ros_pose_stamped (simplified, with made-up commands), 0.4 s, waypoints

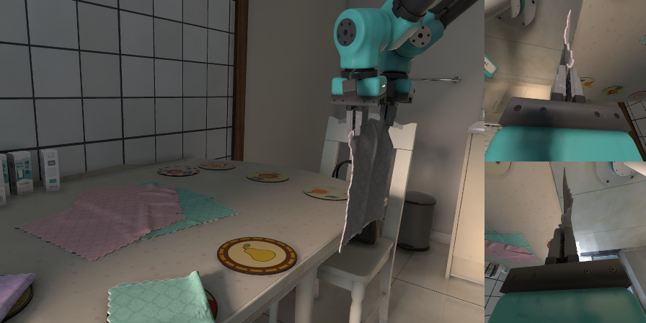R 521 -229 263, 4 14 -99, -97 24 -1, 4. L 571 -8 262, -4 -13 -99, 97 -23 -1, 4. Camera 496 779 340, 38 -90 -20, -92 -39 3
right_pose: {position: {x: 0.5205, y: -0.2294, z: 0.2633}, orientation: {x: -0.616, y: 0.785, z: 0.042, w: 0.058}}
right_gripper: {position: 0.0035}
left_pose: {position: {x: 0.5712, y: -0.0081, z: 0.2622}, orientation: {x: 0.782, y: 0.620, z: -0.055, w: 0.039}}
left_gripper: {position: 0.0043}

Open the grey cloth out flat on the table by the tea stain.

right_pose: {position: {x: 0.6416, y: -0.2581, z: 0.1674}, orientation: {x: -0.615, y: 0.787, z: 0.017, w: 0.041}}
right_gripper: {position: 0.0007}
left_pose: {position: {x: 0.6899, y: -0.0371, z: 0.1662}, orientation: {x: 0.779, y: 0.613, z: 0.035, w: 0.128}}
left_gripper: {position: 0.0064}
